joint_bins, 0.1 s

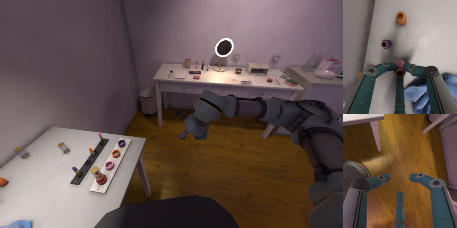R joints 84 41 -82 125 -148 108 -68, 489 -141 150, 39 7 -92, 43 -90 11, 49, tips 0 -33 146, 28 16 146, -28 17 146. L joints -42 77 46 99 -142 106 -91, 319 651 85, 10 16 -98, 56 -83 -8, 19, tips 0 17 145, 15 -9 146, -16 -9 146. Torso joints 320. Base. Camera 109 -8 586, 77 -10 -63, -13 -99 0

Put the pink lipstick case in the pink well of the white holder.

128 128 128 128 128 128 128 89 128 128 128 128 128 128 128 128 128 130 127 129 147 120 132 146 8 128 127 128 127 129 126 129 129 127 128 128 128 128
